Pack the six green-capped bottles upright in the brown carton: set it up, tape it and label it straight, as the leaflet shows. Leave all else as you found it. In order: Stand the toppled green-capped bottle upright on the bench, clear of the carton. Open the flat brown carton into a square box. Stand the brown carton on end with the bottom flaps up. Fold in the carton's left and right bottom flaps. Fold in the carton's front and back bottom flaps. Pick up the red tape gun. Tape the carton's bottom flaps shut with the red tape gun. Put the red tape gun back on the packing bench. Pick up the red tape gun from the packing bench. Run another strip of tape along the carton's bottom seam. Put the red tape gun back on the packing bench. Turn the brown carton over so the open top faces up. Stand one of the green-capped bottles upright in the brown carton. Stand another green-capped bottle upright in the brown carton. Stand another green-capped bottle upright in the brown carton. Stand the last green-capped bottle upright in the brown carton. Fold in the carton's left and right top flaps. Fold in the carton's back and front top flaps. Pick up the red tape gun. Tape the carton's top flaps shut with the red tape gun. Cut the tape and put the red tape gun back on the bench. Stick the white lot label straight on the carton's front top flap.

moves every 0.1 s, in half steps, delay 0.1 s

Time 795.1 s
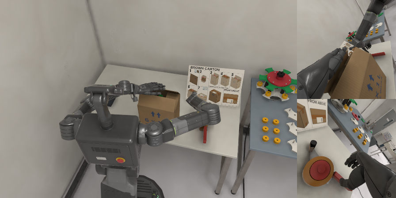C547 R576842513499599490600500493048t515516624i521578625m504579625r487580621l473582609e563751454 L483778515528595513413531461029t556396574i527357597m504346602r482355597l460377585e381780510

R497516485
hold
hold
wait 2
R500496500
hold
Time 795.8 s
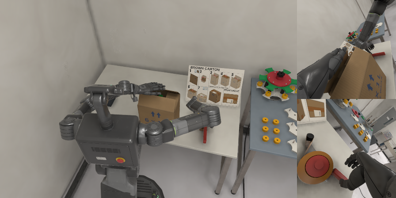C547 R576846510499599490600501493050t514515624i521579625m504579625r487580621l473582609e564753453 L483778515528595513413531461029t556396574i527357597m504346602r482355597l460377585e381780510

hold
hold
R498530499500500497500
R498562499
R497570497
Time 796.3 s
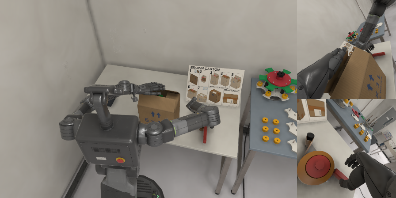C547 R576850510500599489600500493050t514515624i521579625m504579625r487580621l473582609e563754454 L483778515528595513413531461029t556396574i527357597m504346602r482355597l460377585e381780510

R498558499
R498546499
R498536499e486518520
R498518499
hold
